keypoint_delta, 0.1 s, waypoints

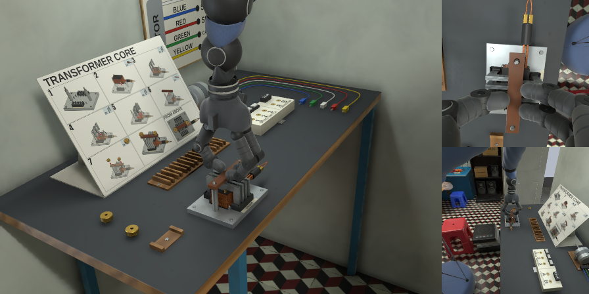R -8 493 833, 1 100 0, 83 0 -55, 12, tips 0 -19 159, 15 16 160, -15 16 160. Camera 1390, -2 46 89, 100 5 0

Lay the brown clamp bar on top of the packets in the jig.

R499502501511499491490499504t500508496i500494497m500495497
